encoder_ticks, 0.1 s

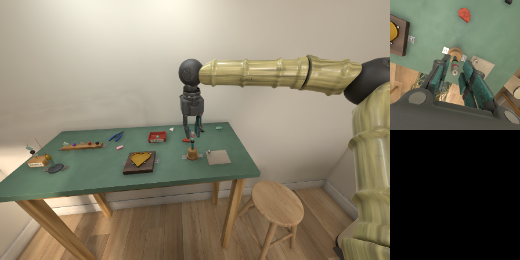R joints 123 37 75 108 116 88 -117, 657 -76 140, 0 0 -100, 8 -100 0, 29. Torso joints 418. Camera 140 -13 468, 84 -12 -53, -14 -99 0
3448,2468,2902,3282,3372,3045,714,29,418

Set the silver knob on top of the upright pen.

3464,2465,2911,3267,3390,3065,707,29,418
